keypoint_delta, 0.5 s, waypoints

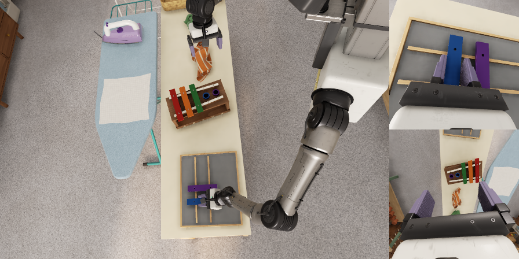R -110 883 685, -3 97 -26, -96 -10 -27, 94. L -212 1444 189, -83 56 -2, -2 0 100, 31. Base. Camera 1483, -16 92 37, 99 17 0

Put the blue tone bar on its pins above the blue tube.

R500500500 L501465508501501494499501516
